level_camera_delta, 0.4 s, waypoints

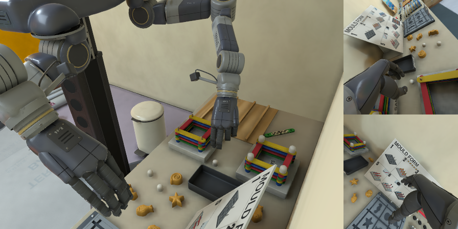R -153 344 279, 0 100 0, 90 0 -43, 96, tips 15 -12 123, 21 106 124, 4 106 125, -13 107 122, -28 104 102. L 107 521 579, 0 100 1, 25 -1 97, 26, tips 15 -26 125, 23 -67 126, 6 -67 125, -10 -40 66, -21 -39 59. Base. Camera 1397, -4 58 81, 100 7 0

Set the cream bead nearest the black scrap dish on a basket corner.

R500500501500500500500 L500535500499492499499t500500500l500500500
